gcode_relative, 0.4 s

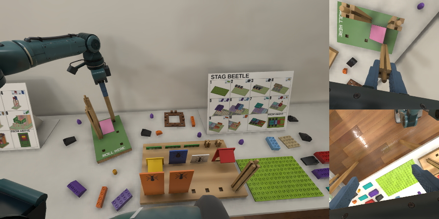R 271 -388 281, 1 1 -100, 0 100 1, 110. L 554 425 215, 0 0 -100, 74 67 0, 19. Base. Camera 111 23 583, 72 20 -66, 27 -96 0

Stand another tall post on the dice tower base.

T2 G91 G1 X0.2 Y1.6 Z-1.9 A0.0 B0.0 C0.0 S0.4
